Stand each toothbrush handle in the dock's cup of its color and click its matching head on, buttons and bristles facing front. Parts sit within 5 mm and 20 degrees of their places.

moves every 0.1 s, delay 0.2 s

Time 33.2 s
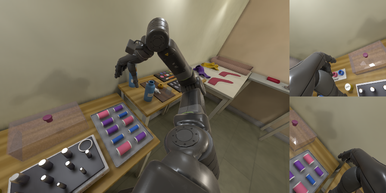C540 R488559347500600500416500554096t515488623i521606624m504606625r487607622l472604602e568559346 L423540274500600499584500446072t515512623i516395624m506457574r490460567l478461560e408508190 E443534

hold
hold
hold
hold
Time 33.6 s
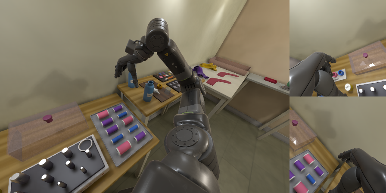C539 R488558348500600500416500554096t515488623i521606624m504606625r487607622l472604602e569559348 L423540275500600500584500446072t515512623i516395624m506457574r490460567l478461560e408508192 E443534

hold
hold
hold
hold
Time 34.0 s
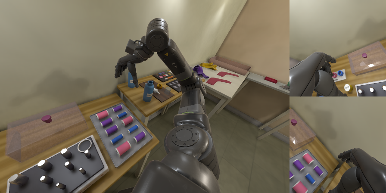C539 R488559348500600500416500554096t515488623i521606624m504606625r487607622l472604602e569559347 L423540275500600500584500446072t515512623i516395624m506457574r490460567l478461560e408508192 E443534

E502500
E516498
E542495
E574491
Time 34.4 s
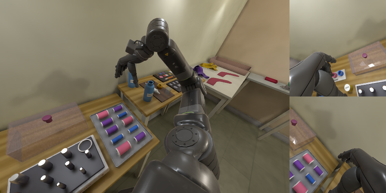C540 R490559349500600500417500556096t515488623i521606624m504606625r487607622l472604602e571559346 L424540276500600500583500444072t515512623i516395624m506457574r490460567l478461560e408508193 E444534

E605488
E630485
E649483
E659481
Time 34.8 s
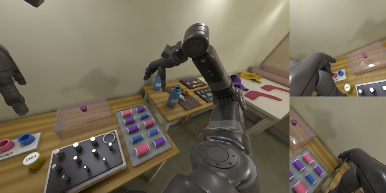C540 R527558346500600500438500578096t515488623i521606624m504606625r487607622l472604602e603559319 L442540297500600500562500422072t515512623i516395624m506457574r490460567l478461560e401508223 E461532

E658481
E647482
E626485
E598488
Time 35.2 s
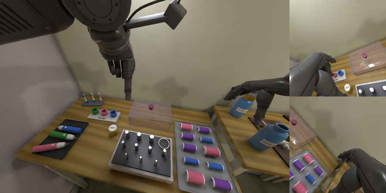C537 R599560297500600500506500600096t515488623i521606624m504606625r487607622l472604602e637560227 L503541318500600500494500400072t515512623i516395624m506457574r490460567l478461560e423509290 E504527

E564493
hold
hold
hold
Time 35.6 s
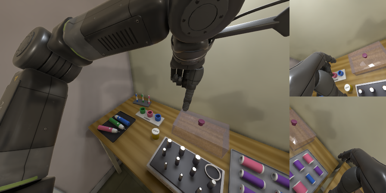C534 R616561262500600500538500592096t515488623i521606624m504606625r487607622l472604602e629561182 L532542312500600500462500408072t515512623i516395624m506457574r490460567l478461560e447510312 E523525

hold
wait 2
L496501501
L485509510498501499500t500494501i500505501
L471518521497502498500t500489501i500511501
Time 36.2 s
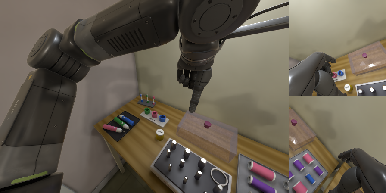C534 R617561259500600500541500591096t515488623i521606624m504606625r487607622l472604602e628561179 L534542311500600500459500409072t515512623i516395624m506457574r490460567l478461560e450510313 E524525

L462523528496503497500t500489501i500511501
L460525529496503497500t500487500i500512500
L461526528495503497500t500487500i500513500e451532505
L462526528495503497500t500487500i500513500e452531500
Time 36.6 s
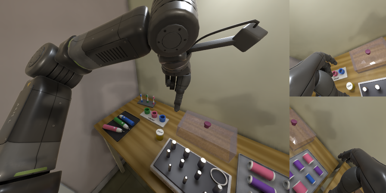C534 R617561259500600500541500591096t515488623i521606624m504606625r487607622l472604602e628561179 L525549319502600496457497410057t515502624i516405625m506457574r490460567l478461560e437518318 E524525

L461525528496503497500t500487500i500513500e453532496
L460525528496503497500t500488500i500511500e456531492
L460526529496503497500t500499500i500502500r500499499e459530489
L461526529496503497500t500494499i500507499m500500498r500499498l501500498e462527486
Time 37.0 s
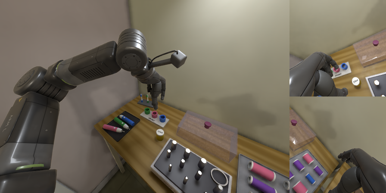C534 R617561259500600500541500591096t515488623i521606624m504606625r487607622l472604602e628561178 L509560330506599489453493412034t515487624i516420625m506457574r490460567l478461560e418532318 E524525

L462525528496503497500t500499500i500502500m500499500r500500499l501500500
L461526529495503497500t500497500m500500501
L461526528495503498500t500498500i500501500m500500501
L461526529496503498500t500491499i500509499m500500498r500500498l500499498
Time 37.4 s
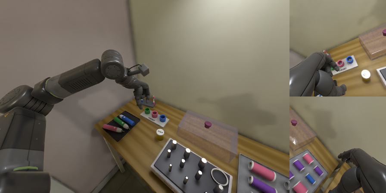C534 R617561259500600500541500591096t515488623i521606624m504606625r487607622l472604602e628561179 L494571342510598483448490415023t515480624i516428625m506457573r490460565l479461559e402543313 E524525

L462525529496503497500t500499500i500501500m500499500r500499500l500499500
L462526528496503497500t500493499i500506499m500500499r500500499l500500499
L463528527496503497500t499504501i499495501m500500502r500500501l500500501
L466532525496503497500t500503501e494508495
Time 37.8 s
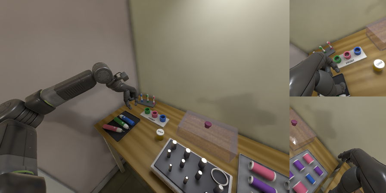C534 R617560259500600500541500591096t515488623i521606624m504606625r487607622l472604602e629561179 L478582354513596475444486418016t515475624i516432625m506456573r490460565l479460558e393551307 E524525

L473538521497503498500l500500501e496507496
L480542515497503498500
L487542509
L494536504498501499500
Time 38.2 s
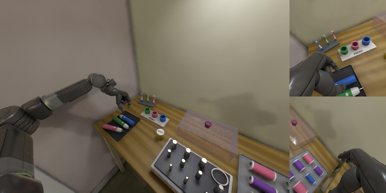C534 R617561259500600500541500591096t515488623i521606624m504606625r487607622l472604602e629561178 L463598365515594468439483422021t515478625i515428626m506456574r490460566l478461559e390557304 E524525

L499520500
hold
L500499499501500500500
hold
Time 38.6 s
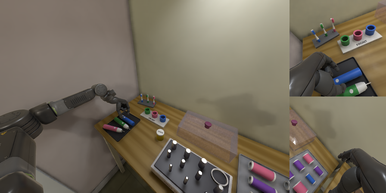C534 R617561259500600500541500591096t515488623i521606624m504606625r487607622l472604602e629561178 L461611367516592465438482424021t515478625i515428626m506456574r490460566l478461559e390559304 E524525

L500500500
L500509500
L500518500t500495500i500504500
L500522500t500493500i500506500
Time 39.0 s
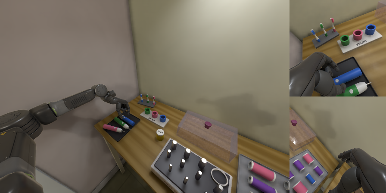C534 R617561259500600500541500591096t515488623i521606624m504606625r487607622l472604602e629561178 L461611367516593466438483424021t515478625i515428626m506456574r490460566l478461559e390560304 E524525

L500518500t500493500i500506500
L500510499t500494500i500506500
Lt500495500i501506500
L500500499t500499500i501506500
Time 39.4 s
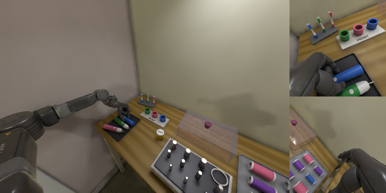C534 R617561259500600500541500591096t515488623i521606624m504606625r487607622l472604602e629561178 L461619367516593466438482424013t515473625i515432626m506456574r490460566l478461559e390562305 E524525

Lt500495498i500505498
Lt501488496i501511496m500500497r500500498l501500498
Lt501480494i502515495r500500497
Lt502479494i503516495m500500497l501500497
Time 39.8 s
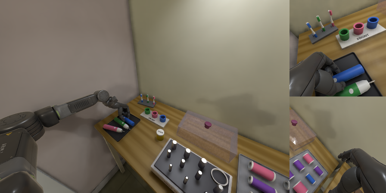C534 R617561259500600500541500591096t515488623i521606624m504606625r487607622l472604602e629561178 L461620367516593466438483424012t515473625i516436626m506456574r490460566l478461559e390562305 E524525

Lm500500497r500500497
Lm500500497r500500497l501500498
Lt501481494i502517494m500500497l500500498
L501497500m500500497r500500497l500500498
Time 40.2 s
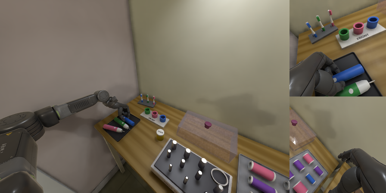C534 R617561259500600500541500591096t515488623i521606624m504606625r487607622l472604602e629561178 L461620367516593466438482424010t515472625i516437625m506456571r490460563l479461557e390562305 E524525

L501483500500501501500
L501467500501503504500t502481494m500500497r500499497l500499498
L503455499501507509500e508484508
L506452497501511512500m500500497r500499498l500499498e515481514
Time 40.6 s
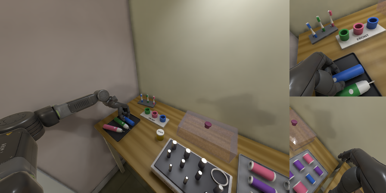C534 R617561259500600500541500591096t515488623i521606624m504606625r487607622l472604602e629561178 L461616367515593466437482424010t515471624i515437625m506456567r490460559l479461554e391560305 E524525

L511460496501514514500
L517471494502516513500
L522482491502516512500m500499498r500499499l500499499
L525487490503517510500
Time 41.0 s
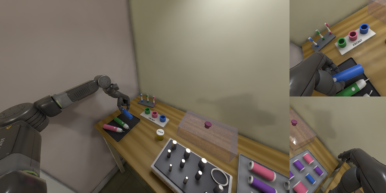C534 R617561259500600500541500591096t515488623i521606624m504606625r487607622l472604602e629561178 L463600367496594467431473433010t515471624i515437625m507456564r490459557l478459552e396555310 E524525

L527491488503518508500
L528493487504519506500r499499499
L528494487506519504500
L527494487508518501500e512493506
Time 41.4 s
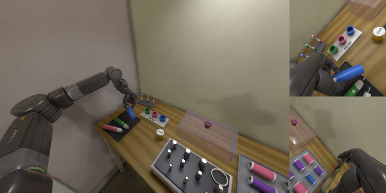C534 R617561259500600500541500591096t515488623i521606624m504606625r487607622l472604602e628561178 L474594362473593475420464452010t515471624i515437625m507455562r490458556l478458551e407551317 E524525

L526494487509517499500
L523494487510517498500
L522494488511516496500
L520495489512515495500
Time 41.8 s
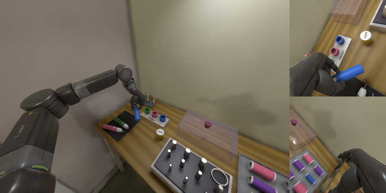C534 R617560258500600500541500591096t515488623i521606624m504606625r487607622l472604602e628561178 L483592358467594492411466468010t515471624i515437625m507455562r490458556l478458551e411549319 E524525

L519496489513514494500
L517496489514514494500
L516496490514513494500
L515496490514512493500
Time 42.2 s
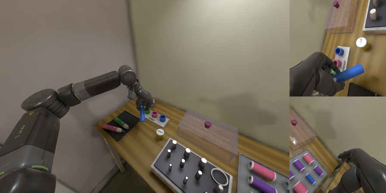C534 R617560258500600500541500591096t515488623i521606624m504606625r487607622l472604602e628561179 L492590355473595515404476484010t515471624i515437625m507455562r490458556l478458551e410549319 E524525

L514497490514511493500
L514497491515511493500
L513497492516511493500
L512498492516510493500e491504495
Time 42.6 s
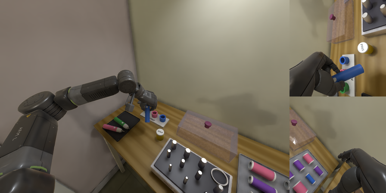C534 R617561258500600500541500591096t515488623i521606624m504606625r487607622l472604602e628561179 L500589352487591538401487498010t515471624i515437625m507455562r490458556l478458551e408551318 E524525

L513499493516510493500e493504496
L513499495516509493500
L513501498517509493500
L513501500517509493500
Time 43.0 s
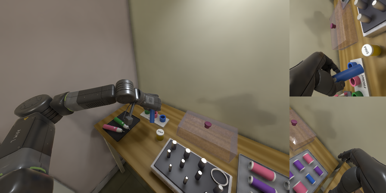C534 R617561259500600500541500591096t515488623i521606624m504606625r487607622l472604602e629561179 L507588350505579561401496512010t515471624i515437625m507455562r490458556l478458551e404554316 E524525

L513503504518509494500
L513504508518508494500
L514505513518507493500
L515506517518507493500
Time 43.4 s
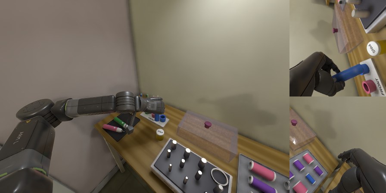C534 R617561259500600500541500591096t515488623i521606624m504606625r487607622l472604602e628561179 L513588351518563576403500523010t515471624i515437625m507455562r490458556l478458551e404558315 E524525

L514511517517507494500
L511513514515506496500
L506508508509503498500
L501502503504501499500
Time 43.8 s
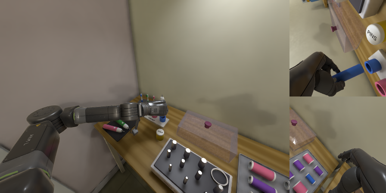C534 R617561259500600500541500591096t515488623i521606624m504606625r487607622l472604602e628561179 L520591358532538587406502534010t515471624i515437625m507455562r490458556l478458551e406569316 E524525

hold
hold
hold
hold
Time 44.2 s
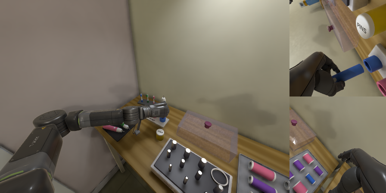C534 R617561259500600500541500591096t515488623i521606624m504606625r487607622l472604602e628561179 L522593360534532588407501536010t515471624i515437625m507455562r490458556l478458551e406570316 E524525

hold
L498498499
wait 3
L500505499
L500510500
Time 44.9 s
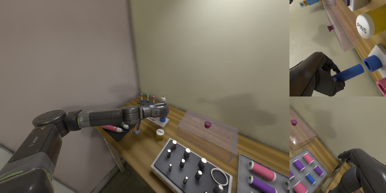C534 R617561259500600500541500591096t515488623i521606624m504606625r487607622l472604602e628561179 L521593360534532588407501536010t515471624i515437625m507455562r490458556l478458551e406570316 E524525

L499512500500500501500
L499512500
L499514499
L499516499
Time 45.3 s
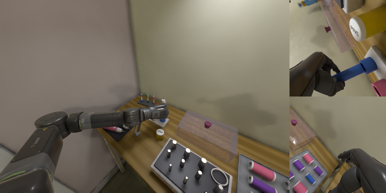C534 R617561259500600500541500591096t515488623i521606624m504606625r487607622l472604602e628561179 L521597360534533588407500536010t515471624i515437625m507455562r490458556l478458551e406572315 E524525

L499515499
L499513500
L499507500
hold
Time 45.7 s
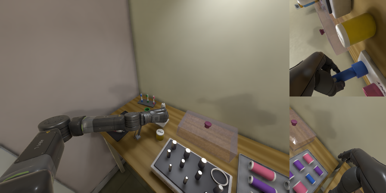C534 R617561259500600500541500591096t515488623i521606624m504606625r487607622l472604602e628561179 L521603360534533588407500536010t515471624i515437625m507455562r490458556l478458551e406577315 E524525

hold
L499499499t501491498i501509498
Lt501500500i500501500
L499499500t500501500i500499500
Lt500501500i500499500
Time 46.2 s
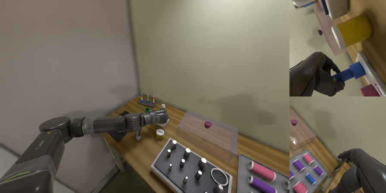C534 R617561259500600500541500591096t515488623i521606624m504606625r487607622l472604602e628561179 L521605360534533588407500536011t515471624i515436625m507455562r490458556l478458551e406578314 E524525

Lt500502500i500498500
Lt500502500i500498500
Lt500503500i500497500
L499498498m500501503r500501502l500501502
L494491486499499502500t500501500m500502507r500501504l501502503
L487483471497498506500m500501509r501503505l501502506e490478499
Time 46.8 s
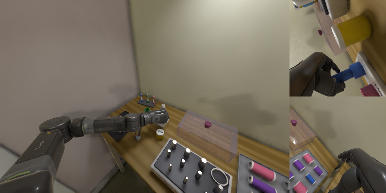C534 R617561259500600500541500591096t515488623i521606624m504606625r487607622l472604602e628561179 L521605360534533588407500536016t515475625i515432626m507455562r490458556l478458551e406578314 E524525

L479480468494497510500m500502505r500501506l501501503
L474484476492495514500m500501503
L472490488490495516500m500500502r500499503l500500502
L473495496488495516500r500500502
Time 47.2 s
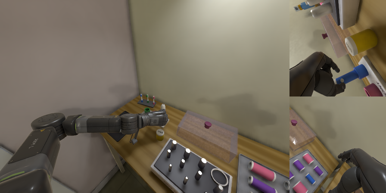C534 R617561259500600500541500591096t515488623i521606624m504606625r487607622l472604602e628561178 L517600351529539588406494534017t515476625i515431626m507457570r490460561l479461556e403571314 E524525

L472496500487496515500t500503500i500497500m500499502r500500502
L473496501487497515500r500500502l500500502
L472496501486498514500m499499502
L472496501485499514500l501500501
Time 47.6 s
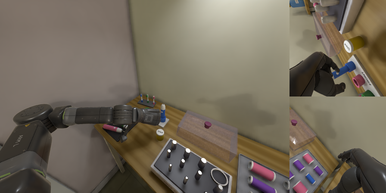C534 R617561259500600500541500591096t515488623i521606624m504606625r487607622l472604602e628561178 L505598348513557582407478530018t515476625i515430626m507457572r490460565l478461558e400560313 E524525

L472496501485500513500
L473496501485502512500
L472496502484503512500
L472497502484505511500
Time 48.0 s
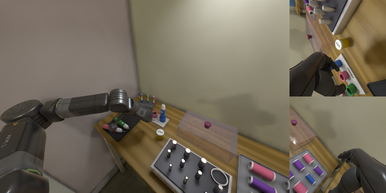C534 R617561259500600500541500591096t515488623i521606624m504606625r487607622l472604602e628561178 L493597348499573569412466534022t515479625i515428626m506456574r490460566l479461559e398554311 E524525

L473497501484506511500
L474497501485508511500
L475497501486509510500
L476497501486510510500e506494504
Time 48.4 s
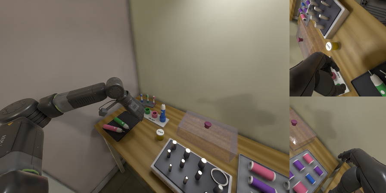C534 R617561259500600500541500591096t515488623i521606624m504606625r487607622l472604602e629561178 L480596348489586549422462550022t515479625i515427626m506456574r490460566l479461559e398552311 E524525

L476497501487511510500
L477498501488511510500
L478499501488512510500
L479498501488513509500
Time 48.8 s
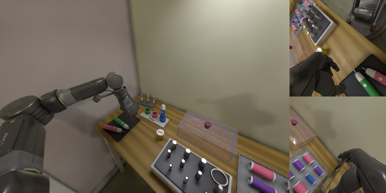C534 R617561259500600500541500591096t515488623i521606624m504606625r487607622l472604602e628561178 L471596348484592536435463566022t515479625i515427626m506456574r490460566l479461559e400551312 E524525

L479498501489513509500
L480498501490513510500
L481499500490514510500
L482500500490515510500e511495506
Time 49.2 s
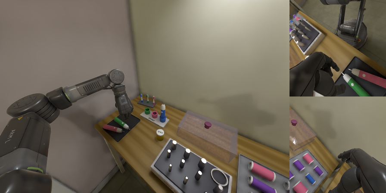C534 R617561259500600500541500591096t515488623i521606624m504606625r487607622l472604602e628561178 L461596348477594523453468583022t515479625i515427626m506456574r490460566l479461559e404550315 E524525

L482502500491515510500e511489505
L484502500492514510500e511486504
L485504500493514509500e512485504
L486506499493515509500e514485505
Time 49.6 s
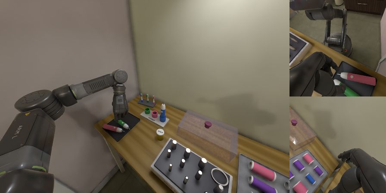C534 R617561258500600500541500591096t515488623i521606624m504606625r487607622l472604602e629561179 L453596348468593516476476594022t515479625i515427626m506456574r490460566l479461559e408548317 E524525

L487508499493516510500e516484505
L489511499493516510500e517489506
L491514500494515510500e517493506
L492518499494515510500e518497507
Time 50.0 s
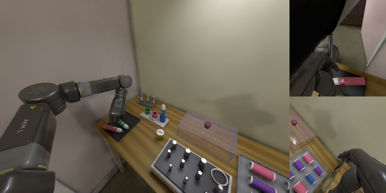C534 R617561259500600500541500591096t515488623i521606624m504606625r487607622l472604602e629561178 L447599348458590514500485599022t515479625i515427626m506456574r490460566l479461559e414542319 E524525

L495522499494515510500
L497526498495515510500
L499519498497510507500
L499507499499504502500
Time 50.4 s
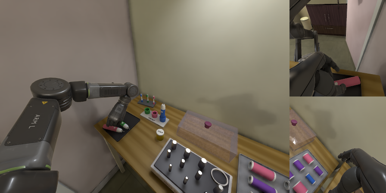C534 R617561258500600500541500591096t515488623i521606624m504606625r487607622l472604602e628561179 L444607348448584517526497597022t515479625i515427626m506456574r490460566l479461559e423542323 E524525

hold
hold
L500510500500500500500
L501520500t501496500i500505500
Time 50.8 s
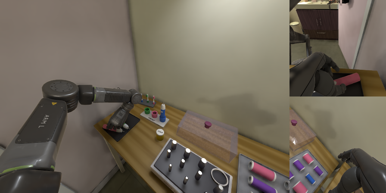C534 R617560258500600500541500591096t515488623i521606624m504606625r487607622l472604602e628561178 L443611348445582519532500595022t515479625i515427626m506456574r490460566l479461559e424543323 E524525

L501523500t500494500i500507500
L500518500i500507500
L499510499t500495500i500507500
L499503499t500495500i500508500
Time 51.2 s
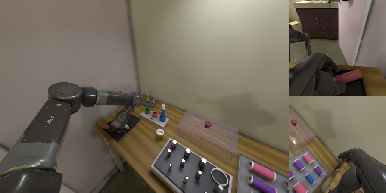C534 R617561258500600500541500591096t515488623i521606624m504606625r487607622l472604602e628561178 L444617348445582518532500595017t515476625i515431626m506456574r490460566l479461559e425546324 E524525

Lt500495500i500502499
Lt500496499i501507498
Lt501490497i502513496m500500498r500500498l500500498
Lt502484495i503519494m500500497r500500497
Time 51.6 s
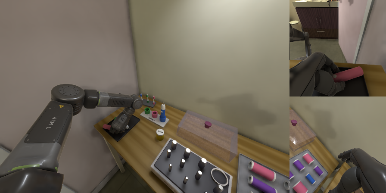C534 R617561258500600500541500591096t515488623i521606624m504606625r487607622l472604602e628561179 L444620348445582519532500595011t515472625i515435627m506456574r490460566l479461559e426548325 E524525

Lt502482494i503519493l501500497
Lt502481494i503519493m500500497r500500497
L499499499m500500497r500500497l501500498
Lt501482495m500500497r500500497l500500498
